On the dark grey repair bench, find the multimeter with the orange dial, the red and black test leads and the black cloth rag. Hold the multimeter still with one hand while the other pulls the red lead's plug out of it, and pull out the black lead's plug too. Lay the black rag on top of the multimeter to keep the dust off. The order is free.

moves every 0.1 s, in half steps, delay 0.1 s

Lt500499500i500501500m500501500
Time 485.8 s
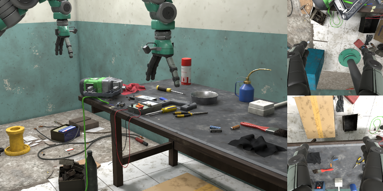C515 R520570570500600500439500579126t500425646i512574647m488574647e465479547 L397565724500600500561500421126t500575645i512426647m488426647e361473677

R495502511t500506500i500494500m500494500 L512504495501500498500t500495500i500505500m500505500
R486508529501498498500t500512500i500489500m500489500 L531506487500498496500i500505500m500505500
R473516554504496496500t500511500i500489500m500489500 L556510477500496491500t500495500i500505500m500505500
R464522576505496494500t500509499i500490499m500490499 L577516467500496487500t500496500i500504500m500504500
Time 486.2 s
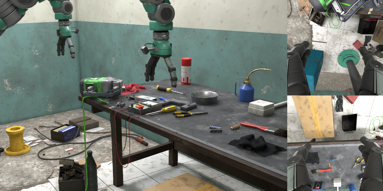C515 R518571574501600500438500579115t500434646i512565647m488565647e464479549 L401566722502600500562499421122t500570646i512431647m488431647e362474676

R453526588505496494500t500507500i500489500m500489500 L591518461502494483500t500496500i500505500m500505500
R452526595506494492500t500506500i500489500m500489500 L598518458501494480500i500504500m500504500
R453526593508494493500t500506500i500488500m500488500 L600518459501494480500t500497500i500504500m500504500
R453528593508494493500t500506500i500489500m500489500 L599518460500494482500i500504500m500504500
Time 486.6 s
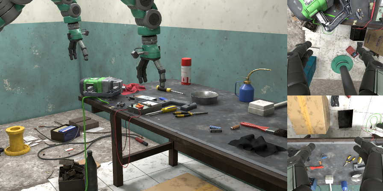C515 R509576592506600505436500576093t500442646i512552647m488552647e457478558 L420570714514599501564492424112t500566646i512437647m488437647e369476672

R451528592507496495500t500507500i500489500m500489500 L600516461503494481500t500497500i500504500m500504500
R453528593508494493500t500508500i500488500m500488500 L600516461503494481500t500497500i500504500m500504500
R453530593507494495500t500509500i500488500m500488500 L600516459503494481500t500497500i500504500m500504500
R453528593505494494500t500509500i500488500m500488500 L600516459501494480500t500497500i500504500m500504500
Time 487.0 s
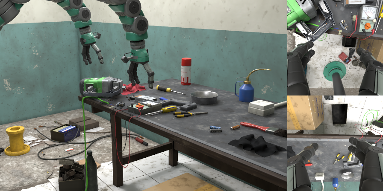C515 R498583614510599510432499574068t500452646i512537647m488537647e448481573 L444574705527596503566484427103t500562646i512442647m488442647e380483666

R453528593506494492500t500509500i500488500m500488500 L598518458501494480500t500497500i500504500m500504500
R452528590508496493500t500509500i500488500m500488500 L600520459501492480500t500497500i500504500m500504500
R454530591508496493500t500511500i500488500m500488500 L599520460503492481500t500497500i500504500m500504500
R461532595508494493500t500512500i500494500m500494500 L599518460501494480500t500496500i500504500m500504500
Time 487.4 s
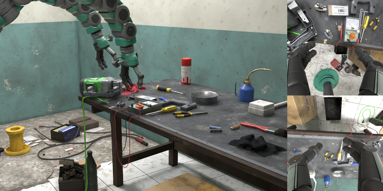C515 R490588630514598514430500572046t500462646i512525647m488525647e442485582 L462577697537593505567477430096t500559646i512446647m488446647e387487661

R471542593505494494500t500512500i500495500m500495500 L600520463501494480500i500504500m500504500
R485554587504496496500t500513500 L600526463503494481500t500496500i500505500m500505500
R502566580t500505498i500494498m500494498 L592540468502494483500t500496500i500505500m500505500
R523570570t500516494i500486495m500486495 L586554476503496486500t500496500i500505500m500505500
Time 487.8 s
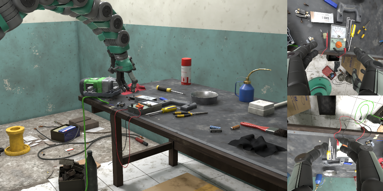C515 R485597649518597517428501569025t500476646i512519647m488519647e437495595 L483582689547588507567470432087t500554646i512451647m488451647e397497656

R530568551503500499500t500503499i500499499m500499499 L572574487501496489500t500496500i500505500m500505500
R528550537t500510498i500495499m500495499 L559588494t500496500i500505500m500505500
R520528522t500496503i500508503m500508503 L538582504t500496500i500505500m500505500
Ri500506502m500506502 L526564506t500496500i500505500m500505500
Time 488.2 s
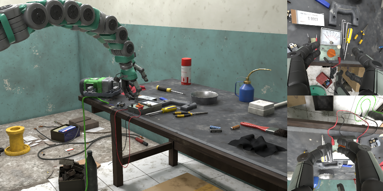C515 R490609660518597518428500569010t500485643i512512645m488512645e441512602 L496598687551585508567466434076t500550646i512456647m488456647e406515654

L514540503t500496500i500505500m500505500
Lt500496500i500505500m500505500
Lt500496500i500505500m500505500
L499500502t500496500i500505500m500505500
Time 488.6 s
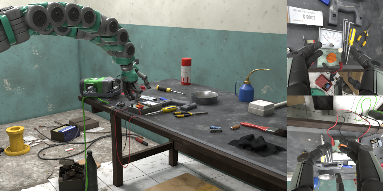C515 R490610660518597519428500569021t500481645i512518647m488518647e442514603 L499604688552585508566466434065t500545646i512462647m488462647e409525655

Lt500496500i500505500m500505500
Lt500495500i500505500m500505500
Lt500495500i500505500m500505500
Lt500495500i500505500m500505500
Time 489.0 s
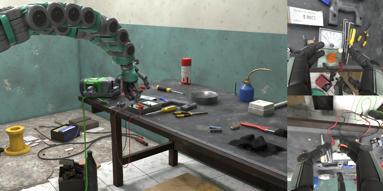C515 R490610660518597519428500569021t500481645i512518647m488518647e442514603 L499605688552585508566466434056t500540646i512467647m488467647e409525655

Lt500495500i500505500m500505500
Lt500495500i500505500m500505500
Lt500495500i500505500m500505500
L504506500t500494500i500505500m500505500
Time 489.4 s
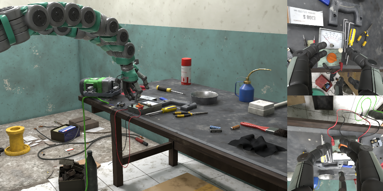C515 R490610660518597519428500569021t500481645i512518647m488518647e442514603 L499605688552585508566466434044t500534646i512473647m488473647e409525655

L512522499t500494500i500505500m500505500
L519540498t500494500i500505500m500505500
L523556498t500494500i500505500m500505500
R504508502 L527554500501500498500t500494500i500505500m500505500
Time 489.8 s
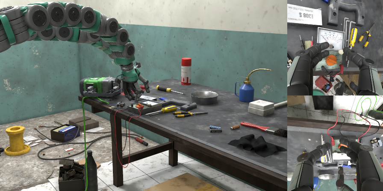C515 R490610660518597519428500569021t500481645i512518647m488518647e442514603 L502610687552585508567466434032t500527646i512479647m488479647e411531655

R514524507 L519550498t500494500i500505500m500505500
R521538511 L510538498t500494500i500505500m500505500
R527546514 L504530500t500494500i500506500m500506500
R525548513 L500524500t500494500i500506500m500503501
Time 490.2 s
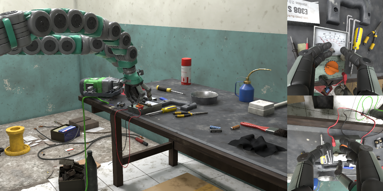C515 R493615662518597519428500569021t500481645i512518647m488518647e444519604 L505619688552585509566466433017t500520646i512484647m488488645e413546654

R522536514 L498524499t500494500i500506500m500500503
R512524511 L498524499t500494500i500506500m500498504
R506512505 L500522496t500494499i500506499m500496504
Lt500494499i500506499m500495505
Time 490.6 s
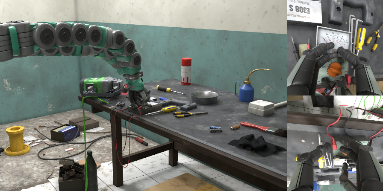C515 R497622664518597519428500569021t500481645i512518647m488518647e447531605 L504621689552585509566466433000t500513646i512491647m488501641e413548655

Lt500494500i500504500m500494506
hold
Rt500504500i500496500m500496500 Lt500498499i500500501m500490506
Rt500505500i500495500m500495500 L504516493t500494498i500503499m500493505
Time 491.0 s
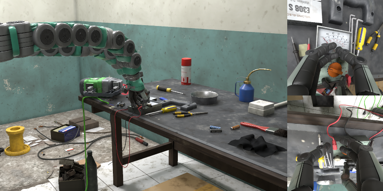C515 R497622664518597519428500569021t500481645i512518647m488518647e447532605 L504621689552585509566466433000t500510647i512496647m488503641e412548655

Rt500505500i500495500m500495500 Lt500494497
Rt500505500i500495500m500495500
Rt500501500i500495500m500495500 Lt500495498
Rt500499500i500495500m500495500
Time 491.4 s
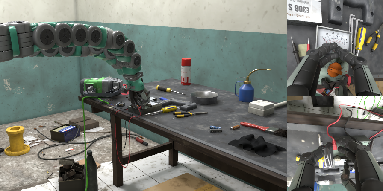C515 R497622664518597519428500569010t500486646i512513647m488513647e447532605 L504621689552585509566466433000t500509646i512498646m488503641e413548655

Ri500495500m500499500
R500500500i500495500
Rt500501500i500497500m500499500
Rt500513495i500492496m500489496
Rt500527486i500481490m500479490 Lt500496498
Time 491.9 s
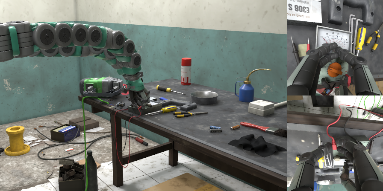C515 R497622664518597519428500569008t500484646i512508647m488511647e447532605 L504621689552585509566466433000t500509646i512498646m488503641e413548655

Rt500536475i500472482m500470482
R500496500t500535476
R500488500t500535476m500470483
R500480500
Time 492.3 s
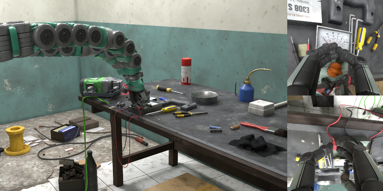C515 R497622664518597519428500569003t500488644i512506646m488509646e447532605 L504621689552585509566466433000t500509646i512498646m488504641e413548655

R499472502
R499470502 Lm500492504
R500478500
R501484498
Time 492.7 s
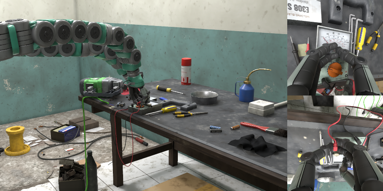C515 R497617664518596519428500569001t500490643i512505645m488510647e447528605 L505621689552585508566466433000t500510646i512498646m488504641e413548655

hold
hold
hold
Lt500496498
